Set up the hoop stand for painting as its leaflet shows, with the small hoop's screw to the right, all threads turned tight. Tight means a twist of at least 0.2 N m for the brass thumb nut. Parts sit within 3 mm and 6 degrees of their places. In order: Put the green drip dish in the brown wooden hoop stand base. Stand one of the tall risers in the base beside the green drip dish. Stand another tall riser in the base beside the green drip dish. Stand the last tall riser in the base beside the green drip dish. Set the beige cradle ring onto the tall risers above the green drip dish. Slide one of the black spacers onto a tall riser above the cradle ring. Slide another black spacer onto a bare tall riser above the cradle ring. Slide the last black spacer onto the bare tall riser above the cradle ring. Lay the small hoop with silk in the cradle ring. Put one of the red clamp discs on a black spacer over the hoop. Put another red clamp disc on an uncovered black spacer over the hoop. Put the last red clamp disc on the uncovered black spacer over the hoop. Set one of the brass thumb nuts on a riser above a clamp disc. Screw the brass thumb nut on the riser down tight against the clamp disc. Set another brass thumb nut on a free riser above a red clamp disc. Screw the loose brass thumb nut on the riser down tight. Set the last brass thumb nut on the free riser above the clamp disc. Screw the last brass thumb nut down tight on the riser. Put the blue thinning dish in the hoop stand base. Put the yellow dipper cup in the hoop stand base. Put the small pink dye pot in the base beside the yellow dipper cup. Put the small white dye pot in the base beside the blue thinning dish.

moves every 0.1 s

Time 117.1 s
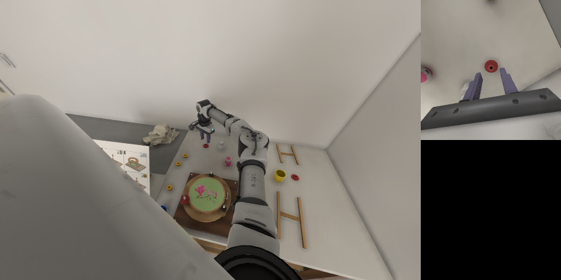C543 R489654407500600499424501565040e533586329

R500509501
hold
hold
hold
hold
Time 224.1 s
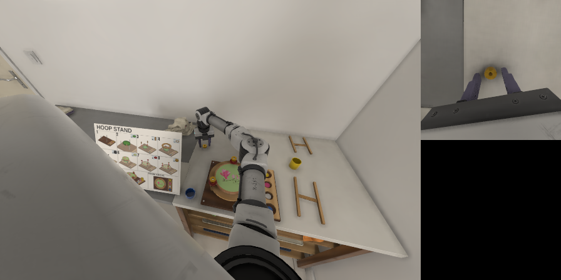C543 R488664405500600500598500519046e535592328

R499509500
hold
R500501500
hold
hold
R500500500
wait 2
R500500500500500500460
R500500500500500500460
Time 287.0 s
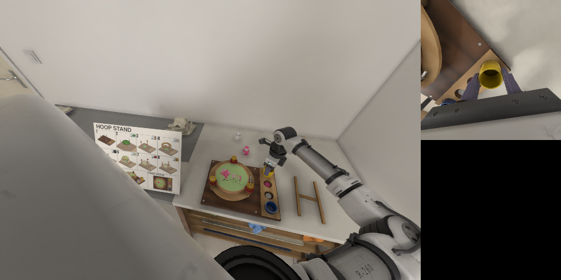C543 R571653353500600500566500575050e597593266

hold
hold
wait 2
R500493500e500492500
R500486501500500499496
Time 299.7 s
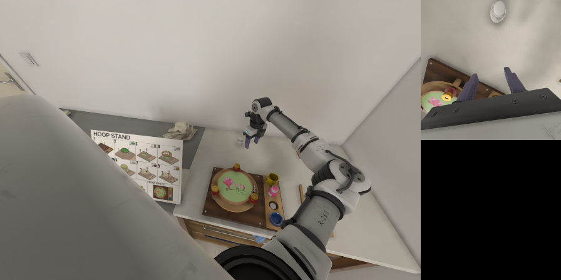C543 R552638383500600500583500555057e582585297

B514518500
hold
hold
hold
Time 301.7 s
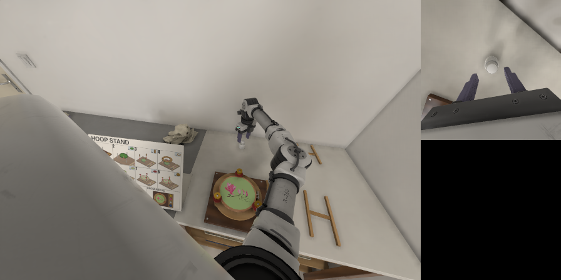C543 R547650406500600499583501555057e560590317

hold
hold
hold
R500505501
R501510502
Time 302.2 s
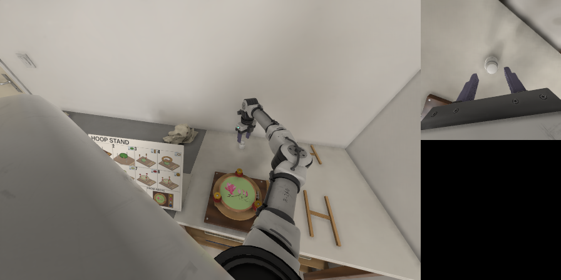C543 R547651407500600500583500555057e561589317

R501516503
R501519503
R500520502
R500518500
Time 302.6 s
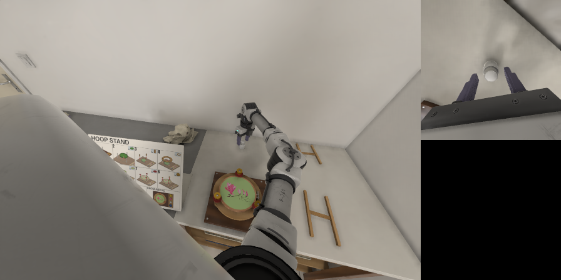C543 R547658408500600499583500555057e558593318

R501513500
R500509500
hold
hold
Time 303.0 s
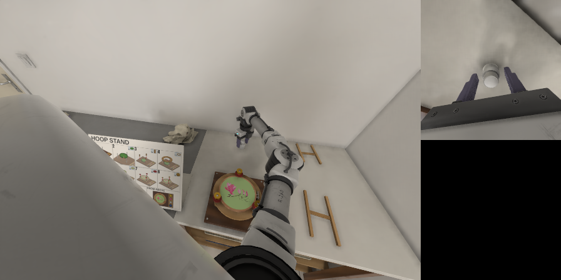C543 R547662408500600499583500555057e558595318

R500500500
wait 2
R500500500501500500460
R500500500501500500460
R501500500500500500460
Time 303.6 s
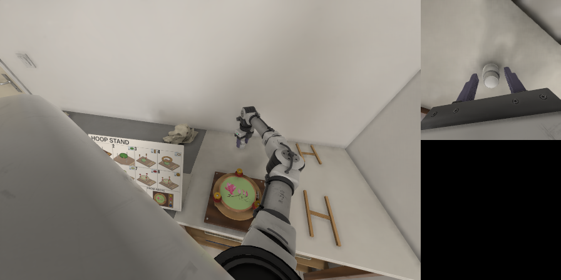C543 R547662408500600500583500555057e559595318

hold
R500500500500500500460
R499500500500500500490
R500495500500500500490
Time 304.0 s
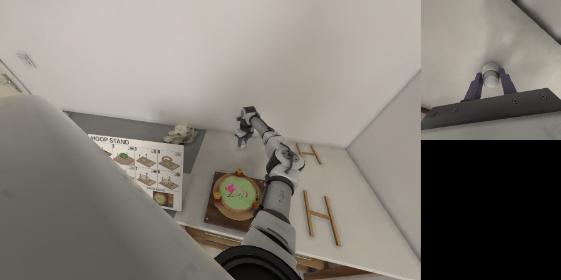C543 R547662408500600500583500555036e558595318

R500486500500500500490
R501474497
R501464492e514479493
R503460484
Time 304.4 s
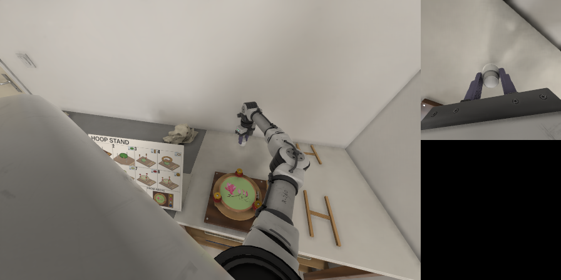C543 R547655407500600500583500555036e561591316

R505462476
R507469466
R509473457
R510479449
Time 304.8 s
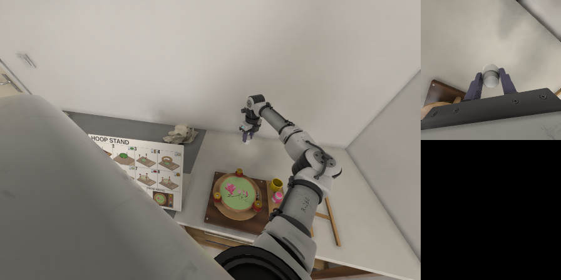C543 R550639394500600501583499555036e574585306

R511484445e537495457
R511489444e534495454
R512493443
R512496442
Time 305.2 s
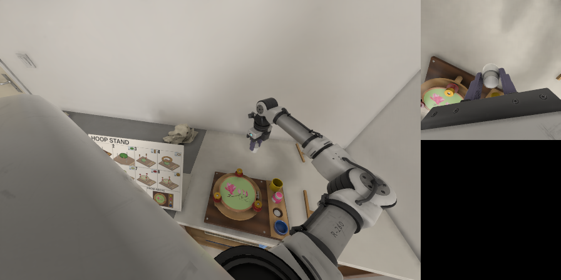C543 R555634372500600501583499555036e589584287

R512498442
R511499442e520503449
R511500442e517502447
R511502442e513503447
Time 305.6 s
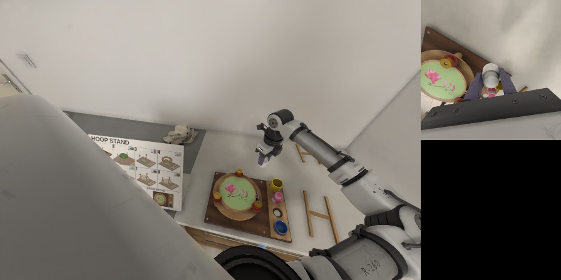C543 R560633349500600501583499555036e598585266

R512504442e510506444
R512507442e506507443
R512511443499500501500e502509442
R511515445
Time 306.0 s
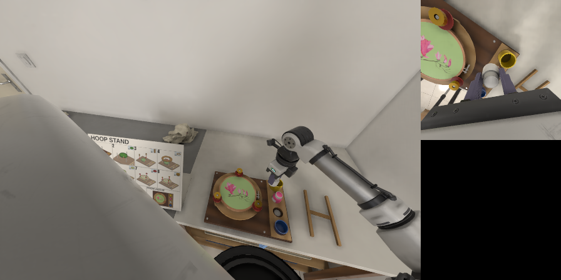C543 R564634328500600501583499555036e601587243

R510520450
R508527459499500500500
R506532471
R504532482
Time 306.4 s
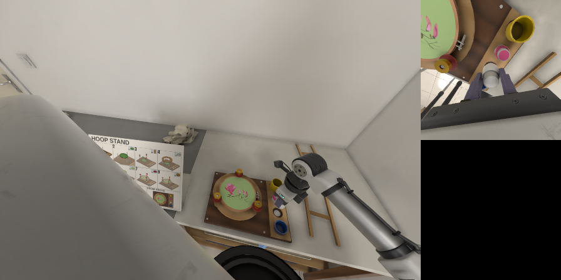C543 R569646309500600500584500555036e598595223

R501525492
R500515498
hold
hold
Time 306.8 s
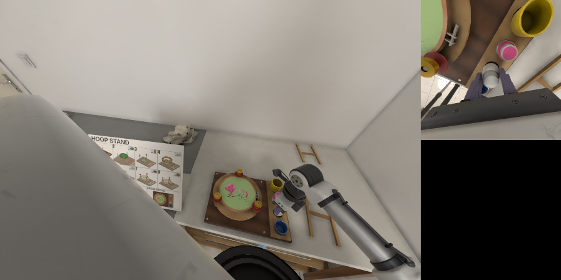C543 R569653307500600500583500555036e597599221

hold
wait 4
R501500499
R502501499
R502503499
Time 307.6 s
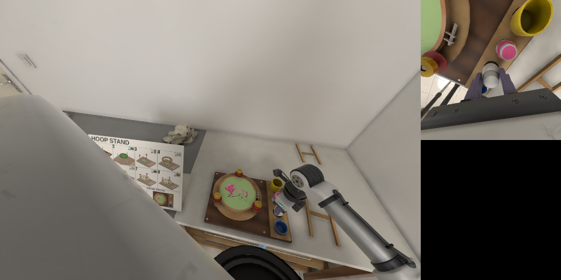C543 R569653307500600500584500555036e597599220

R501504499
R501505500e500499500
R500505500
R500505500
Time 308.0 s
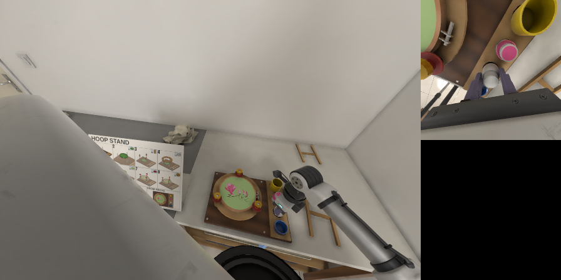C543 R570655307500600500584500555036e597599220

R500505500
R500505500
R500504500
R500504500
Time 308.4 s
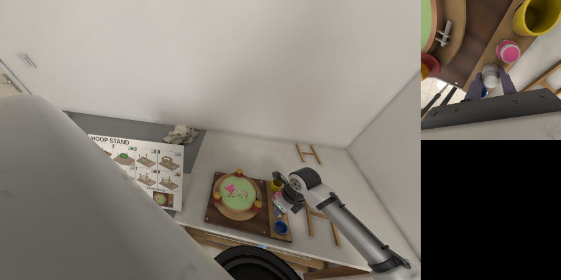C543 R569657307500600500584500555036e597600220

R501505500
R500504500
R500500500
hold
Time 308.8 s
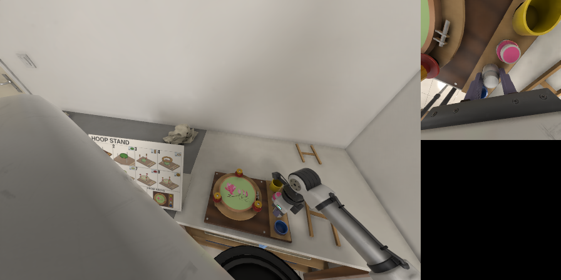C543 R570658307500600500584500555036e597600220

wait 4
R500500500500500500516
R500500499
hold
hold
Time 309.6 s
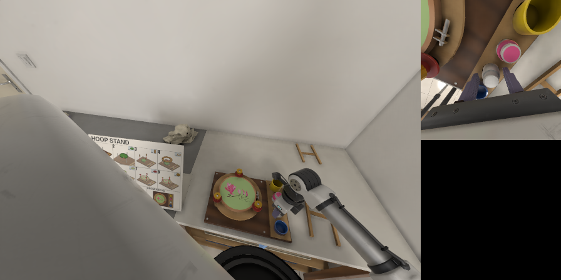C543 R570658306500600500584500555052e597600220

hold
hold
R500493500
R500484500
R500471501
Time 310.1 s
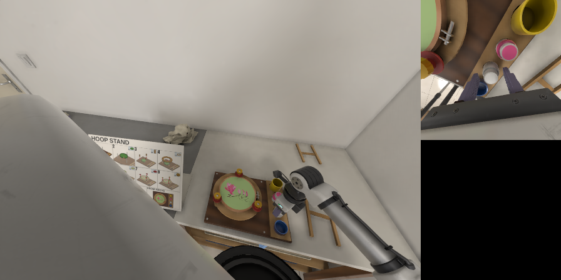C543 R570653306500600500584500555052e597599220

R500460501500500500528
R500453501
R500452500e504471503
R499457500e503460503
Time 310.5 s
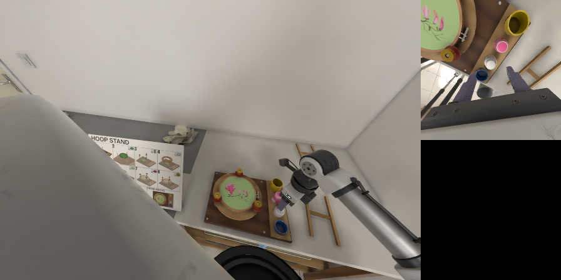C543 R570635306500600500583500555075e598590221

R499463500
R500473500e499473502
R500484500e500485500
hold
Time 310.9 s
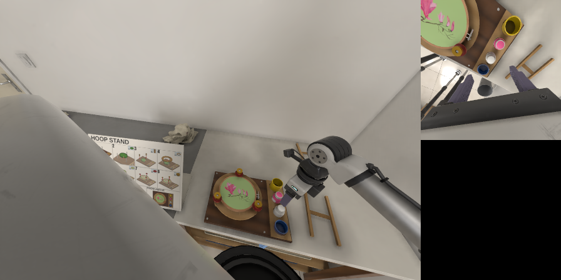C543 R570625306500600500583500555080e599578221

R500497500
hold
hold
hold
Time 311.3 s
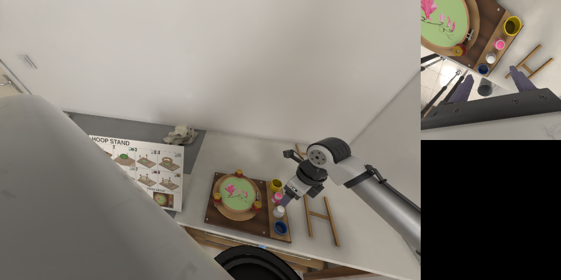C543 R570626306500600500583500555080e599579221

hold
hold
hold
hold
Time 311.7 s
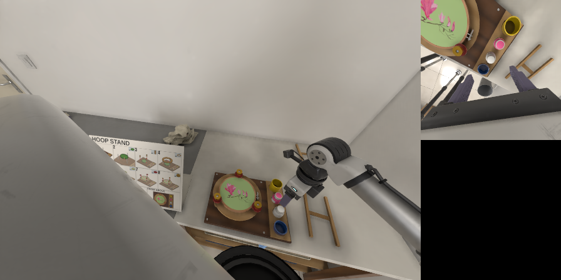C543 R570626306500600500583500555080e599579221

hold
hold
hold
hold
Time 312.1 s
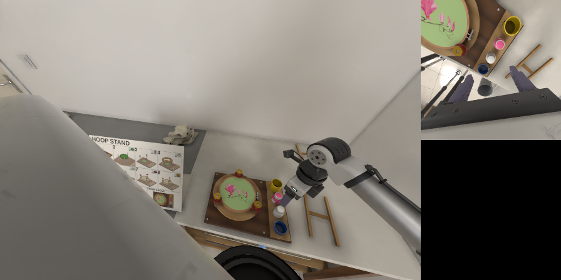C543 R570626306500600500583500555080e599579221

done
